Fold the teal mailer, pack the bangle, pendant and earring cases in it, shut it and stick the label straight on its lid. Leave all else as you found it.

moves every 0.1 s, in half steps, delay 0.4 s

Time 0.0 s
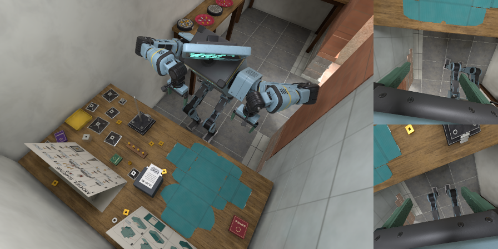C559 R497725425499600500424499565110e446683483 L586726384500600499424501565110e659680407

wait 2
L501502496499498502500
L500508487499498504500
L501514480496496507500
L499518473495494509500e515540486
L498524469495494512500e514552480
L493530462494492513500e515558479
L486534459493492515500e511564475
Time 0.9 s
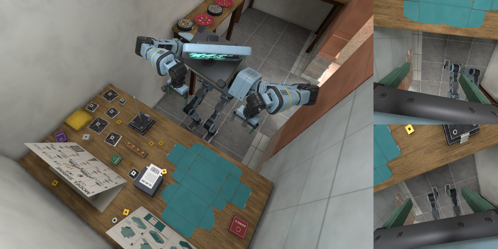C559 R497725425499600500424499565110e446683483 L586727382498600499423499564110e659681407

L478538458493494518500e506574471
L470540456490494518500e497578466
L457542455490496518500e484576460
L441542458490500518500e474576454
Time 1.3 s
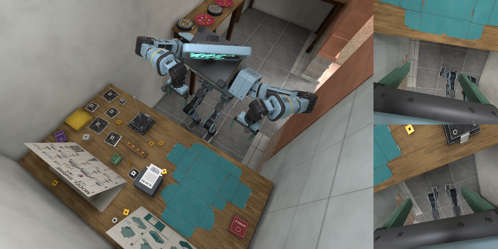C559 R497725425499600500424499565110e446683483 L584734373487599493420494560110e663696402

L429540463488502516500e462578452
L415534470486502517500e452570448
L405526476484504515500e444560449
L395516484481508516500e432548450
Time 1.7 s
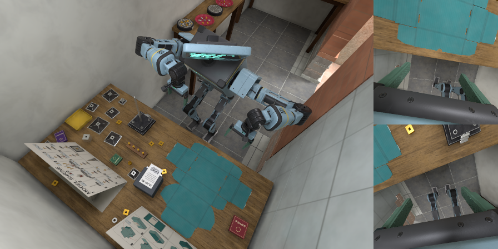C559 R497725425499600500424499565110e446683483 L574743364474596486420487559110e660713393

L389508491480510514500e428540452
L387500500480512514500e420530455
L388492507478514513500e419520459
L393486514478514513500e421508466
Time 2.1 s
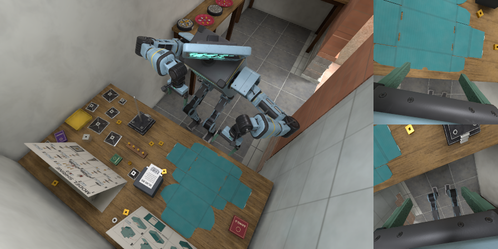C559 R497725425499600500424499565110e446683483 L553749358462590477424485563110e646727381

L400480522477514512500e423500470
L410478525478512510500e429494476
L420478526481512510500e433492482
L433478526482512508500e445490487
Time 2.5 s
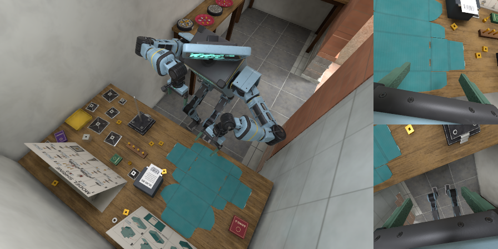C559 R497725425499600500424499565110e446683483 L528748360451581467433489573110e628732372

L445480524484510507500e457488489
L460484519488508505500e466490494
L475490513492504503500e480494496
L486496507
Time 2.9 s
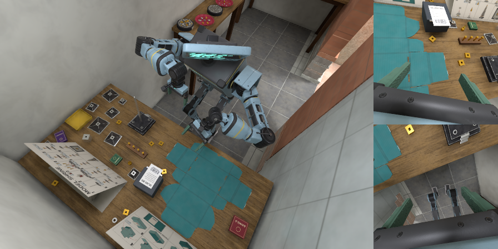C559 R497725425499600500424499565110e446683483 L510743366442571460440496580110e613730368

L496500502500502500500
L500498500
hold
hold
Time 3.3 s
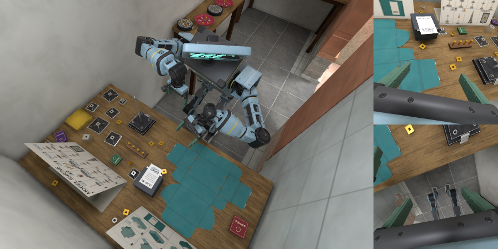C559 R497725425499600500424499565110e446683483 L504740369439567458443500582110e607728367

hold
Le490528502
Le479552506
L497502500499500502500e474560509
Le471558512
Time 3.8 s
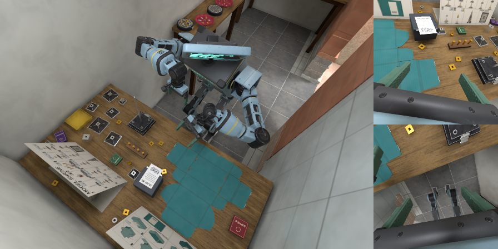C559 R497725425499600500424499565110e446683483 L504740369439567458444500583110e607728367

L500500500e470558514
L500498500498500499500e464558517
Le461560521
L498500499e461558524
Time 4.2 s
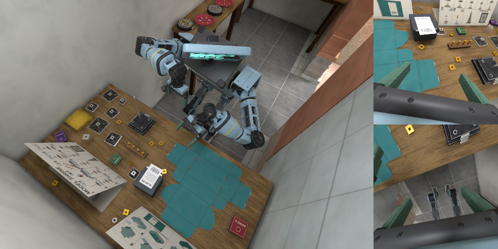C559 R497725425499600500424499565110e446683483 L504740369438567458444500583110e602741369

Le458558527
L498500499497500500500e456554530
Le454550532
Le468530522
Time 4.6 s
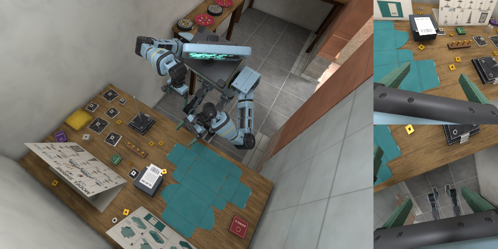C559 R497725425499600500424499565110e446683483 L504740369439567459444500583110e594753373

hold
hold
L500500500
hold
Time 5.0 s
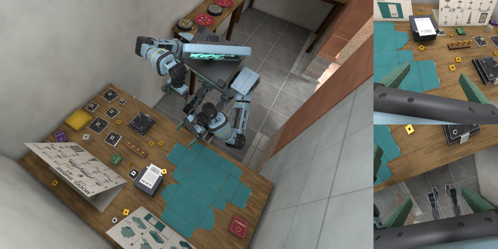C559 R496725425499600500424499565110e446683483 L504740369438567459444500583110e586764379

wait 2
R504500501500504497500
R510500501499508492500
R513498500499512489500e496496507
R517498502499516486500e498492509
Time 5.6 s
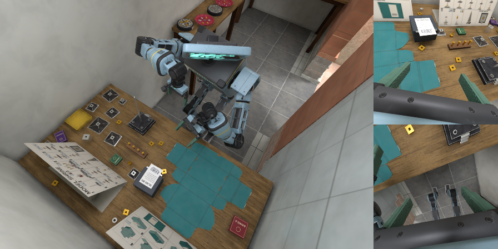C559 R497725425499600500424499565110e446683483 L504740369439567458444500583110e585763379

R523496501499520483500e494496510
R527494499500524479500e494496510
R531492500502528476500e494494513
R534488500503532471500e491494516
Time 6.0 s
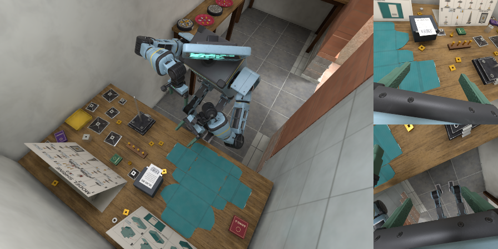C559 R500725425507600499430506571110e446683484 L504740369439567458444500583110e585763379

R535482499505538467500e490494518
R539476497507542464500e489494519
R541472495510546461500e492492519
R539464491514550456500e488494524
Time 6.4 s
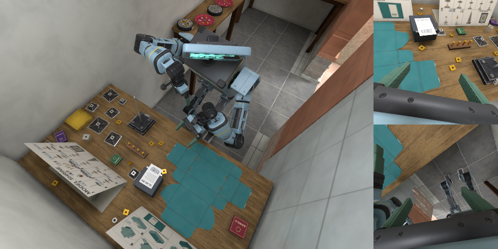C559 R505723425522598497446515583110e445682486 L504740369439567458444500583110e586764379

R539456489518552452500e486496525
R534448485520556449500e488494526
R528442479524560447500e487496528
R521432473528562443500e487494531
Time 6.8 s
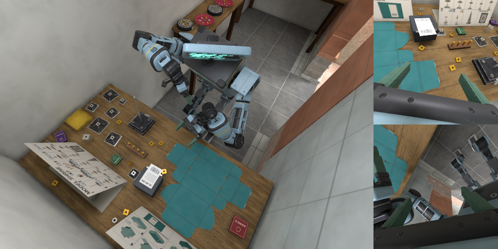C559 R514718425547588491482519596110e442680490 L504740369439567458444500583110e586763379

R512428468532562438500e487494531
R499422465536562433500e487494534
R484420460540562429500e487496534
R470420456543562426500e487498534
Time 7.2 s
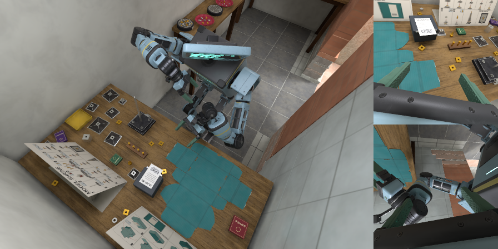C559 R521706421571567478530499595110e440679496 L504740369439567458444500583110e586763379

R451420453545562420500e487498536
R433424453545562414500e487498539
R417434455544560412500
R403444459544558409500
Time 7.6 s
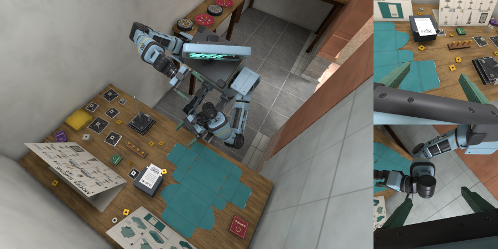C559 R519686411581532451558444559110e437677505 L504740369439567458444500583110e586763379

R387454463541556406500
R373466470538556403500
R364478483534556402500
R364486499525556406500e490504539
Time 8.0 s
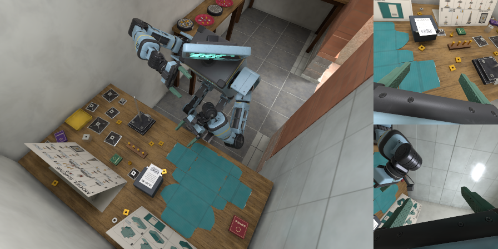C559 R502671401563504422519402511110e434676514 L504740369439567458444500583110e586763379

R368490513519554413500e492504540
R379490528514550425500e492508538
R390490540511548435500e492510538
R403494551510544445500e493510536
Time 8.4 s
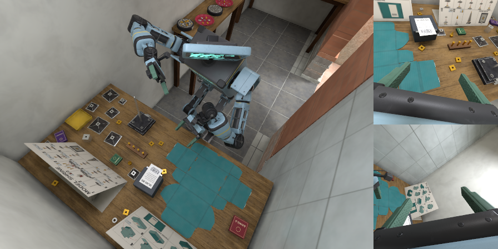C559 R472665397522494403447416493110e432677522 L504740369439567458444500583110e586763379

R417498560512540452500e493512536
R430506566515536461500e493514536
R444514568518530463500e494514532
R459520570519526466500e495514530
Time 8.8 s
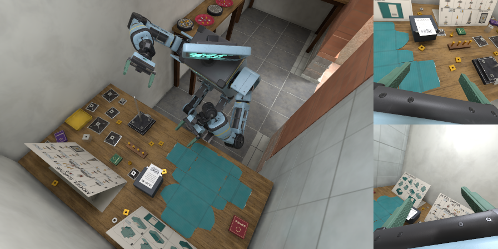C559 R450663403488500401414449510110e431679529 L504740369439567458444500583110e586763379

R467524572520522467500e497512531
R478526571522518471500e497512529
R487528570522516474500e498512524
R494528566521512476500e499512523
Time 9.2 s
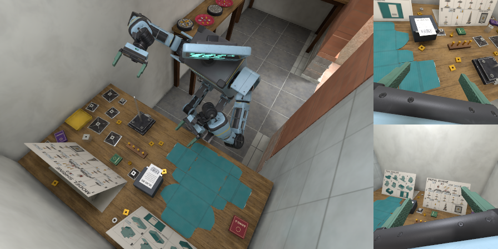C559 R435665418466519408407475529110e429682537 L504740369439567458444500583110e586763379

R499526562521510479500e499510523
R502524559520506483500e500508518
R506522555519504484500e500508518
R505518549516504485500e500508516
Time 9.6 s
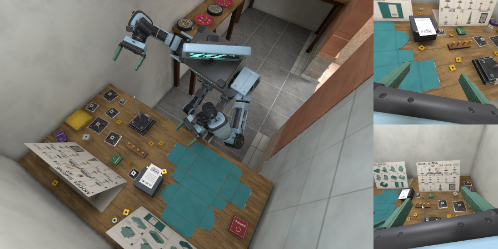C559 R431672436461543419408492539110e428686545 L504740369439567458444500583110e586764379

R507514541513504488500
R507514535513502490500
R506510529511500494500
R505508522507500495500
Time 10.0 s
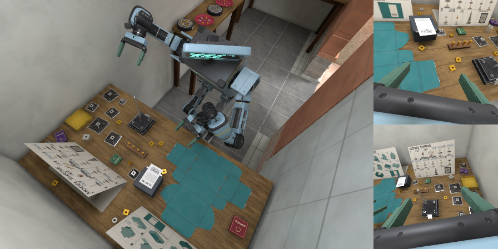C559 R432677448464558427409498542110e428688549 L504740369439567458444500583110e586763379

R504506514505500497500
R502502507
R500500503
hold
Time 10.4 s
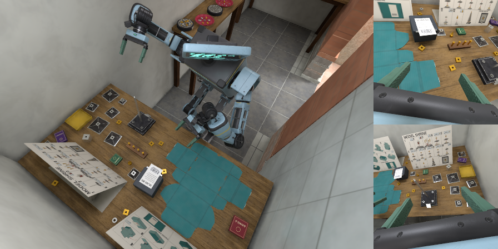C559 R433680455467566432410500543110e428689552 L504740369439567458444500583110e586763379

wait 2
R500496500e495504490 L500494500
R502486501e490504484 L500484500e497488503
R502474501e492494482 L500474500e498478506
R502466501e493484484 L500466500e500468506
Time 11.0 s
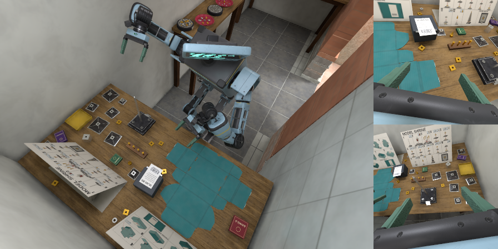C559 R433680456468567433410500543110e428689552 L504740369439567458444500583110e586763379

R500458500e494476482 L502458501e500460506
R500450500e497470479 L500450500e499454504
R500446500e497466479 L500446500499500502500e496452502
R500452500499502502500e500468484 L500452500e499456502
